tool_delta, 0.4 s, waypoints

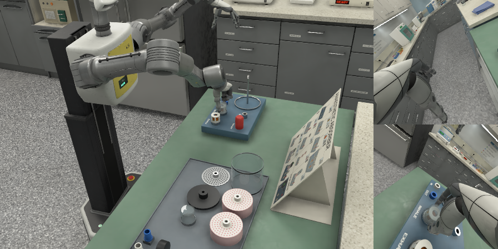R 98 870 1417, 0 100 0, 44 0 90, 32, tips 13 17 134, 16 83 136, 7 47 80, -11 44 71. L 153 680 1890, -1 100 0, -100 -1 -5, 104, tips 9 10 133, 25 -112 135, 7 -113 135, -11 -113 131. Base. Camera 954, -4 56 83, 100 7 0

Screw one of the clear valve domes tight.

R499501499501500453501t499500500i500500500m500500500r500500500 L500500500 B500500500
